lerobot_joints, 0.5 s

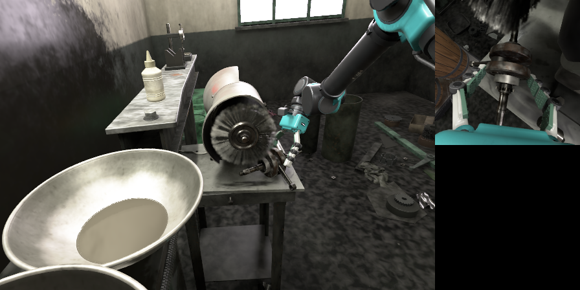R joints 86 52 132 33 112 -102, 380 -682 749, 47 42 -78, 44 -88 -21, 91. Camera 559 63 1206, 2 -89 -46, -100 1 -7
{"j1.pos": 86.2, "j2.pos": 52.3, "j3.pos": 131.6, "j4.pos": 32.8, "j5.pos": 112.5, "j6.pos": -101.9, "grip.pos": 79}

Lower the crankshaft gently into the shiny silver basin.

{"j1.pos": 87.5, "j2.pos": 51.5, "j3.pos": 132.5, "j4.pos": 33.9, "j5.pos": 111.0, "j6.pos": -98.7, "grip.pos": 70}
